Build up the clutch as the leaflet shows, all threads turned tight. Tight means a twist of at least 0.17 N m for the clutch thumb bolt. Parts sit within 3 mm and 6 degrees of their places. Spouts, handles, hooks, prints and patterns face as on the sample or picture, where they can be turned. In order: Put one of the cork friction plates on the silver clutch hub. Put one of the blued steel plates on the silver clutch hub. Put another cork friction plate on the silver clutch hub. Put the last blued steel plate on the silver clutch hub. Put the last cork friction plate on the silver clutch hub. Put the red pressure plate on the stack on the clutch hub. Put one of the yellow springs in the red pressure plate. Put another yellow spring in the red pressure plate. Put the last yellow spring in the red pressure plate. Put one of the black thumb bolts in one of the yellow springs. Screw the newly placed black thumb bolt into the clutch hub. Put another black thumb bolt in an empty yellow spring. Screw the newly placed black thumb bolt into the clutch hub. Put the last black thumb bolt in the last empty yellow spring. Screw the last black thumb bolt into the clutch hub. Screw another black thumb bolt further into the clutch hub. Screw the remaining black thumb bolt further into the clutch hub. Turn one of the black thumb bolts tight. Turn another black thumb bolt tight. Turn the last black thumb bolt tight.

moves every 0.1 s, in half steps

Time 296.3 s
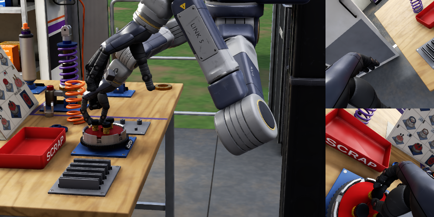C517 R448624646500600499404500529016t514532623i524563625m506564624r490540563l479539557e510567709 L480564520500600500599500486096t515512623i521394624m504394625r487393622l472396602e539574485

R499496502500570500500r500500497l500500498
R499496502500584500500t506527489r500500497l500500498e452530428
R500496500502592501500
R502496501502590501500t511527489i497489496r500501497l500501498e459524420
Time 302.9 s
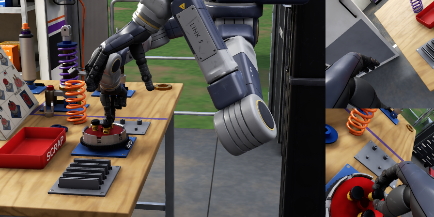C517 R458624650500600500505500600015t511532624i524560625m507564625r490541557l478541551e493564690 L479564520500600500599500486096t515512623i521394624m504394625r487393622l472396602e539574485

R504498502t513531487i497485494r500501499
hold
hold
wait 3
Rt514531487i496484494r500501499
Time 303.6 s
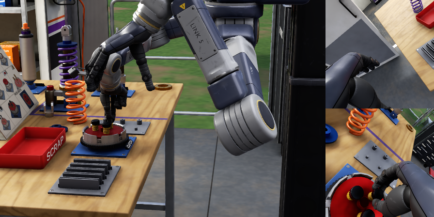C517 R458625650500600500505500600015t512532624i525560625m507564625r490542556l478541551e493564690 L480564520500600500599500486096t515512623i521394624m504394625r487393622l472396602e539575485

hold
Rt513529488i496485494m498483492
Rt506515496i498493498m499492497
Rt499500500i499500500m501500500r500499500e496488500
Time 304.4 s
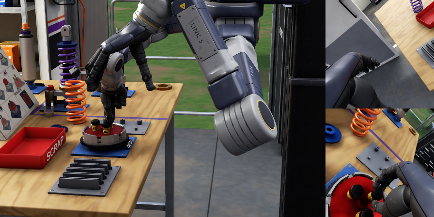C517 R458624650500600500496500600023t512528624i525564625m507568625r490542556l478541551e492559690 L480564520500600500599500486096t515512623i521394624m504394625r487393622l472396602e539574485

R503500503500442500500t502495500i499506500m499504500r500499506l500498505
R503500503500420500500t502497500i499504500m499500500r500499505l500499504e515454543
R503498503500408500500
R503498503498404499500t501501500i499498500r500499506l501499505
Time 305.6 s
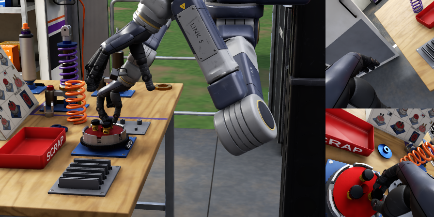C517 R459624650500600499416500555016t513531624i524562625m506562625r490540563l479539557e502545708 L480564520500600500599500486096t515512623i521394624m504394625r487393622l472396602e539574484

R502498501500562500500t504529488i498483494m500486494r500500497l500500497
R502496501500580500500t506529488i497484494e465544449
R500496500500590500500t509529489r500500497l500500498
R502498501500592500500t511529488m499485493r500500497l500501498e471540445
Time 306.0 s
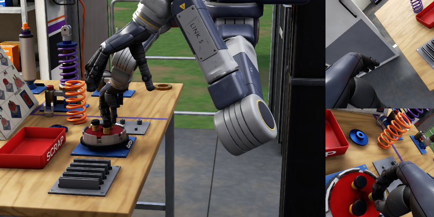C517 R458624650500600499463500593014t506532623i525559625m507563625r491540560l479539554e495554697 L479564520500600500599500486096t515512623i521394624m504394625r487393622l472396602e539574485

R504498502500582500500t514529488i496487495l500501498e472508452
R506496502500566500500e475482462
R506496502500542500500t517529488m498483492r499501498l500501499e482478475
R506496500500518500500
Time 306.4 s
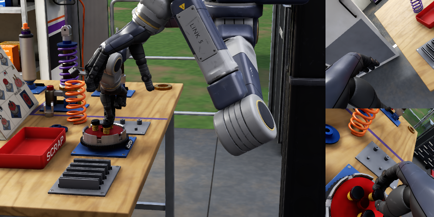C517 R458624650499600500504500600014t507532623i524559625m506563625r490540558l479540552e490553689 L479564520500600500599500486096t515512623i521394624m504394625r487393622l472396602e539575485

Rt518529488l500501499
hold
R504498502500500500500t519529487i497486494r500502499l500501499
hold
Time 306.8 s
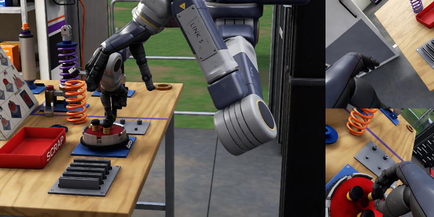C517 R458624650499600500504500600013t509533623i525560625m505562625r490542556l478542551e490552689 L480564520500600500599500486096t515512623i521394624m504394625r487393622l472396602e539574484

Ri496484494m501485493
hold
hold
Rt510516495i497490497m499491497
R499498502498500499500t500502500i500499500m499499500
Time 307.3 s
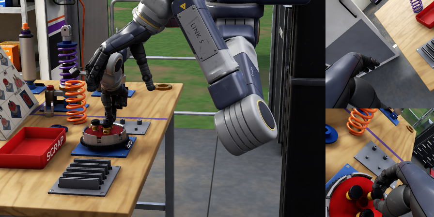C517 R459624650499600500504500600014t510532623i526561626m506562625r490543556l478542551e490552689 L480564520500600500599500486096t515512623i521394624m504394625r487393622l472396602e539574484

Rt500499500i500501500m499501500
R501498503498496499500t500498500i500502500m500503500
R502498501500478500500t501497499i500504499m500504499
R502498501500458500500t502495500i500507500m500506500r500499502l500499501
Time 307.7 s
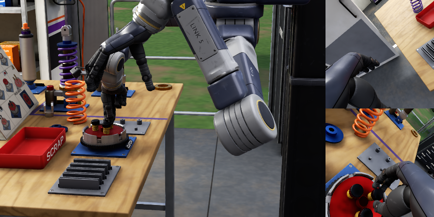C517 R458624650500600500492500600021t509529623i526564625m505566625r490543556l478542551e490552690 L480564520500600500599500486096t515512623i521394624m504394625r487393622l472396602e539574484

R504500502500434500500t504495501i499506500m501505500r500500504l500498504e512472529
R503500503500412500500t504496501i498504500m501502500r500499503l501497504e520458541
R503500503500404500500i498501500r500499506l501499505e528448553
R504500502500408500500t503505501i498494500m500496500r500498507l501499506
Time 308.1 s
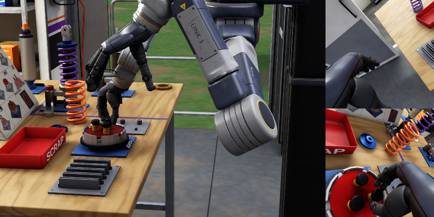C517 R458624651500600500433500574029t514525624i524569625m506569625r490541562l479539556e494543698 L480564520500600500599500486096t515512623i521394624m504394625r487393622l472396602e539575485

R504498502500424500500t502512500i499488500m500488500e535460547
R504498502500446500500t501503500i500497500m500499500
R504500502500472500500t501512497i499495498m500495498r500500499l500501499
R502500501t501523491i498490495m500492495r500500497l501500497
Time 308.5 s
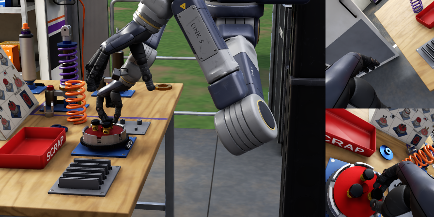C517 R459624651500600500412500547019t516530624i524564625m506564625r490540565l479539559e500537705 L480564520500600500599500486096t515512623i521394624m504394625r487393622l472396602e539575485

Rt502529488i498484494m499487494
R499498502499506502500r500500497l501500497
R501498503499526502500t502528488m499487495r500500497
R499498502500548500500l501500497e475522470
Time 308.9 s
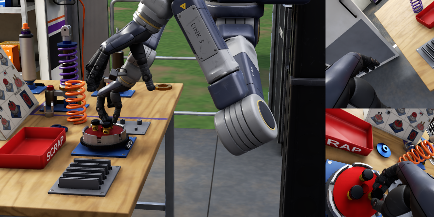C517 R459624650500600500419500558015t514532624i525562625m505562624r490540562l479539556e499539704 L480564520500600500599500486096t515512623i521394624m504394625r487393622l472396602e539574485

R499498502500570500500r500500497l500500498
R499496502500586500500i496486495l500500498e466540451
R501496503500592500500t508528489r500501497l500501498
R503496503500590500500e477540456
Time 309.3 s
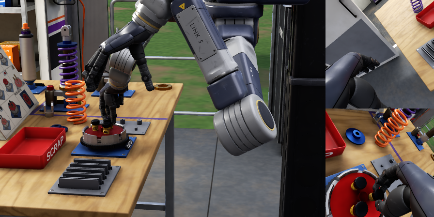C517 R458624650500600499468501595013t505533622i524559624m505563625r490540559l479540553e492547695 L479564520500600500599500486096t515512623i521394624m504394625r487393622l472396602e539574484

R506496502500578500500t515528489i497490496m500486494r500501498l500501498
R506496502500560500500t518527489e487512473
R507496503501534498500t520527489i497490496m500485493r500501499l500501499
hold
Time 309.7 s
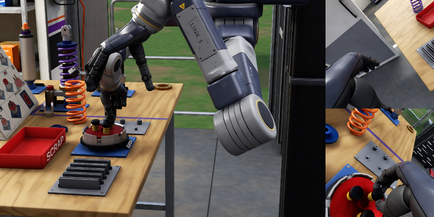C517 R459624651500600500504500600013t507533623i524561625m505561624r490541557l478541551e489551689 L480564520500600500599500486096t515512623i521394624m504394625r487393622l472396602e539574484

Rt520528488i497487495m500487494r499501499l500501499
Rt518528488i497485494m500489495r499501499
Rt513521493i497488496m500493497
Rt504507498i499496499m500498499r501500500
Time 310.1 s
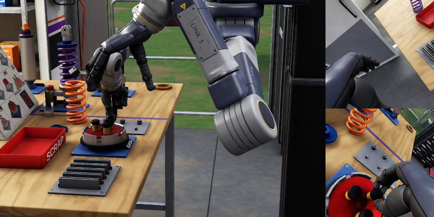C517 R459624651500600500504500600013t508533623i524562625m505560624r490542556l478542551e489551689 L480564520500600500599500486096t515512623i521394624m504394625r487393622l472396602e539574484

R497498501499500502500t500499500i500501500m500501500l500499501
Rt500498500i500502500m500502500
R500498500499494502500t501497500i500503500m500503500
R500498500500478500500t501497500i500504500m500504500
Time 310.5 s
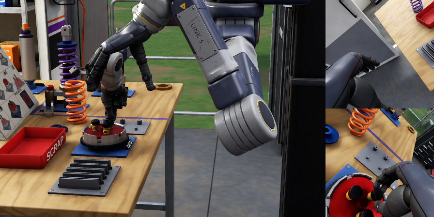C517 R458624650499600500500500600020t507529623i524565625m505564624r491542556l478541551e489551689 L480564520500600500599500486096t515512623i521394624m504394625r487393622l472396602e539574484

R502498501498458499500t505494500i500505500m500506500r499499502l501499502e505476515
R502500501498432499500t506495501i500503500m501506501r499499506l501499505
R503500503500412500500t506497501m501503501r499499505
R503498503500404500500i499500500e528454548
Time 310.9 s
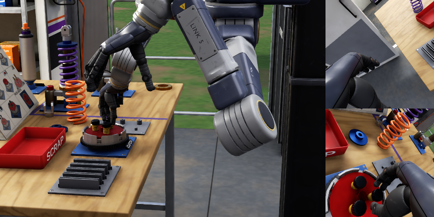C517 R458624650500600500447500585030t513524624i524568625m506570625r490541561l479539556e492545695 L480564520500600500599500486096t515512623i521394624m504394625r487393622l472396602e539575484

R504498502500406500500t502504500i499497500m500497500r500500505l500500504
R504500502500424500500t501512500i500489500m500488500e534462544
R504500502500446500500t501503500i500498500m500498500
R502498501500472500500t501511497i499496498m500496498r500500499l501500499
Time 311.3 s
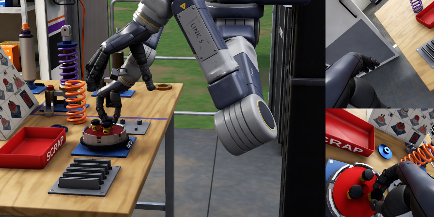C517 R459624651500600500412500548020t515529625i524564625m506564625r490541566l478539559e499536704 L480564520500600500599500486096t515512623i521394624m504394625r487393622l472396602e539575484

Rt502521492i498493496m500493495r500500497l501500497
Rt503528488i498487495m499488494
R501498503499506502500t502526489r500500497l501500497
R501498503499526502500t502526489i498487496m499488495r500500497e486508486
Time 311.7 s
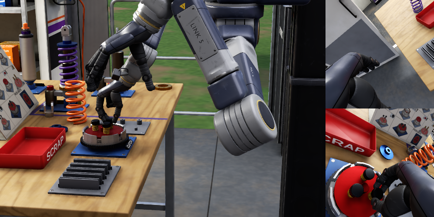C517 R459624650500600500413500550016t515532623i524563624m505563624r490540562l479539556e499536705 L480564520500600500599500486096t515512623i521394624m504394625r487393622l472396602e539574484

R499498502499550502500l500500498
R498498504500572500500t504526490r500500497l500500498e465532458
R500498504500586500500l500500498
R503498503500592500500t509527490r500501497l500501498e470544451
